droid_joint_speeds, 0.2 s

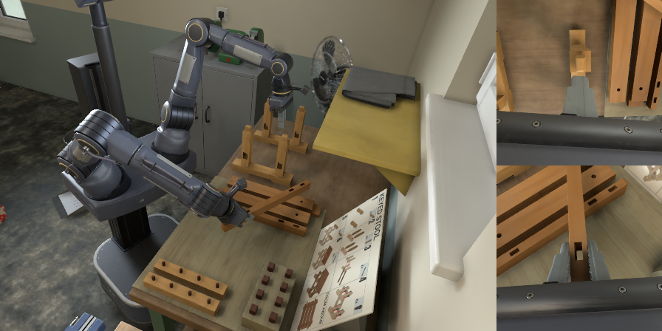R joints -13 50 3 78 29 44 -85, 573 65 132, 9 70 -71, 99 -17 -3, 20. L joints -23 9 -43 87 -11 72 -4, 436 397 266, 15 2 -99, 25 -97 2, 0. Torso joints 469. Base. Camera 1048 -514 928, -50 60 -62, 74 67 5

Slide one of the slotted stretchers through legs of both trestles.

[0.07, 0.36, 0.15, -0.46, -0.20, 0.53, -0.40, 1.00, 0.16, 0.39, -0.03, -0.29, 0.21, 0.11, 0.19, 1.00, 0.000, 0.000, 0.000, 0.00]
